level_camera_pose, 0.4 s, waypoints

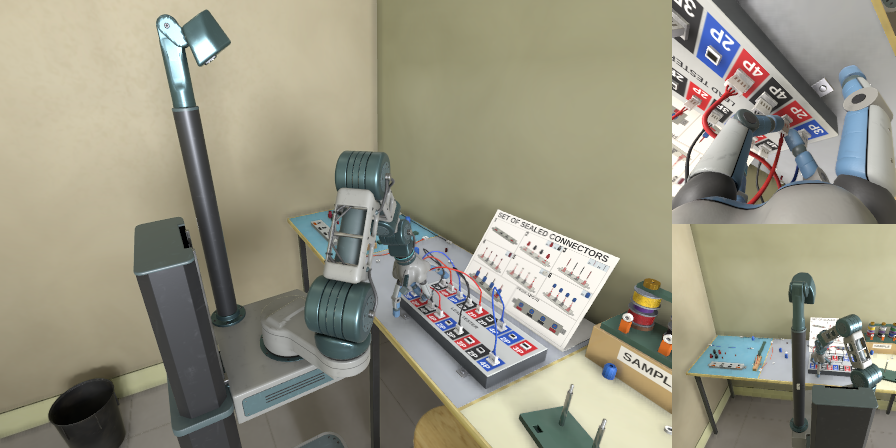R 228 658 938, 35 91 21, -44 -4 90, 8, tips 0 -13 157, 98 0 155, 0 14 157, -97 0 156. Base. Camera 731, -2 40 92, 100 5 0
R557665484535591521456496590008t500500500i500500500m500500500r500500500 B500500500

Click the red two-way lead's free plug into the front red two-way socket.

R558665485536591520456498590000t500505497m500491496r499500500
